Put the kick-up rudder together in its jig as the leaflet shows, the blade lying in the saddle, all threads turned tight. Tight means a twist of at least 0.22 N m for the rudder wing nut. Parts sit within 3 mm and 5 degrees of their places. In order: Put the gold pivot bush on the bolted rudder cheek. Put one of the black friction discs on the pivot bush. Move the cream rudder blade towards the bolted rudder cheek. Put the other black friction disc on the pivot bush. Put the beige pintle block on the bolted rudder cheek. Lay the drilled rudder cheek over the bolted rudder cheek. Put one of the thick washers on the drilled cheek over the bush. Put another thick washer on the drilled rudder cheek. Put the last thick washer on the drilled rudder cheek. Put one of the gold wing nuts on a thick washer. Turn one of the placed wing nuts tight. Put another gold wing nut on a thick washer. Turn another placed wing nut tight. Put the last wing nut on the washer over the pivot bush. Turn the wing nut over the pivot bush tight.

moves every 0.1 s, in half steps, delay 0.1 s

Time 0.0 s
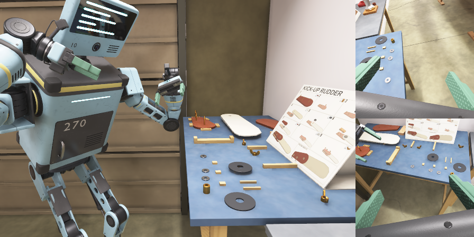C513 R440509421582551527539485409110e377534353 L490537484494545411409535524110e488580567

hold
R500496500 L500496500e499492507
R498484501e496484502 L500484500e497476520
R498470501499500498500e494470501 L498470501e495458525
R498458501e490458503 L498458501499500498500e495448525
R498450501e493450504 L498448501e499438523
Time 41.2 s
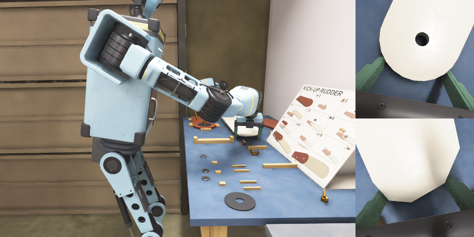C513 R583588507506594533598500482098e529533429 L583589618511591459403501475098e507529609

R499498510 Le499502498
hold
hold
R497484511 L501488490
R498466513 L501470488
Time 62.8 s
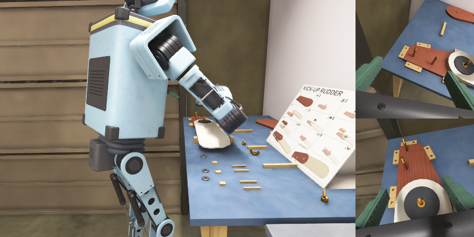C513 R537564570491562578599500512090e550550452 L498551607580557517521500402104e391562584

hold
Re509490500
R501500502e526472497
Re539456497
R502500499e544450497
R502498499e543448500
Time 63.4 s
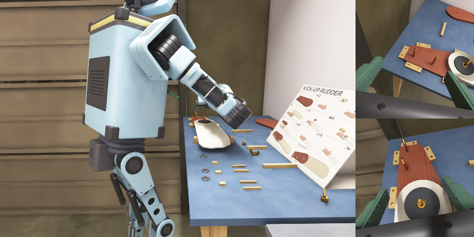C513 R536564570491561578599500512090e555545452 L498551607580557518521500402104e391562584

Re538446502
Re534444504
R501498502502500499500e531444506
Re530446509
Re526446511
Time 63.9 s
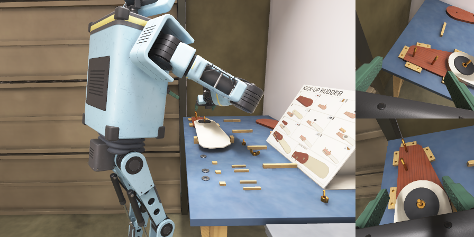C513 R537564570491561579599500512090e566527453 L498551607580557517521500402104e391562584

Re523448513
Re519446515
R500500500e514458513
hold
hold
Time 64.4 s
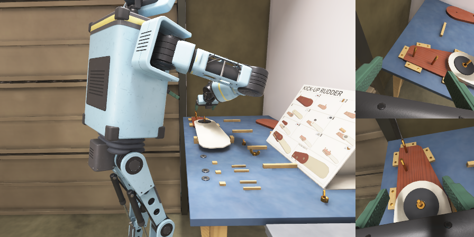C513 R537564570491561579599500512090e570516456 L498551607580557518521500402104e391562584

hold
R504500498498502501508
R523500488495510503500
R543502474489520506500
R556504465486528508500
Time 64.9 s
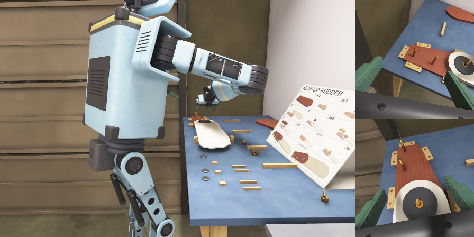C513 R539564569493563578600501508098e571516455 L498551607580557517521500402104e391562584

R564504463484532509500e506484477
R566504462484534509500e506482478
R568504461485534506500e504486478
R565504460487534505500e502492478
R566502462487536505500e503490480
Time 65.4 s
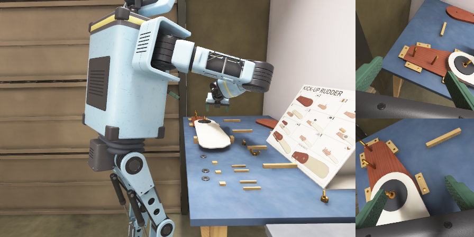C513 R556566559510573568597507478098e572512448 L498551607580557517521500402104e391562584

R567504459489536506500e502492483
R567502459490536503500
R565502460490536503500
R565502460492536502500
R565502460492538502500
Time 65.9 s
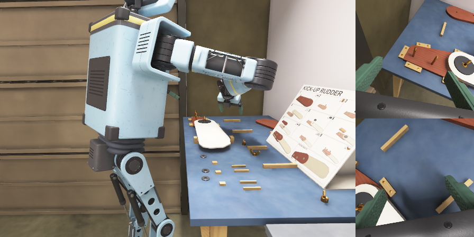C513 R574566548527580553584507446098e572511443 L498551607580557517521500402104e391562584

R565502460493538499500
R567502459495538498500e501492493
R567502459495536498500e502492495
R567500459496536497500e501496497
R564500459497538495500e501500497
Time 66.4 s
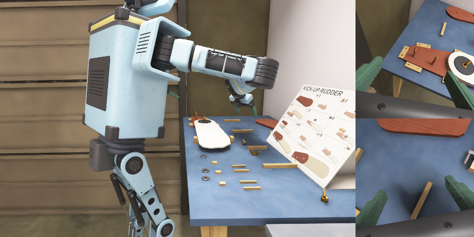C513 R593567537543583536560503420098e572509441 L498551607580557517521500402104e391562584

R564498459499538494500e500498500
R564500459499536494500
R564500459498536492500
R564502459498536492500
R564500459501538490500
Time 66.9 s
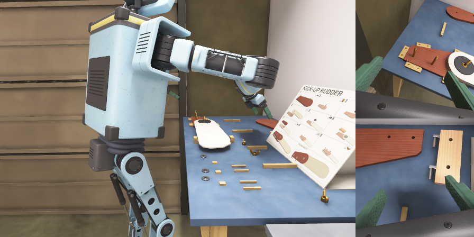C513 R611567526557580517528500404098e572509441 L498551607580557517521500402104e391562584

R560498460501536490500
R551500468501528490500
R539500475500522491500
R521500484500512496500
hold
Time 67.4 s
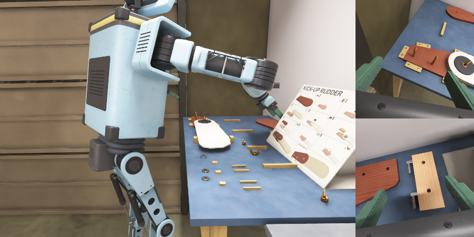C513 R626567516566575499499500400098e572511443 L498551607580557517521500402104e391562584

hold
hold
R512526501
R527550499
R530566497
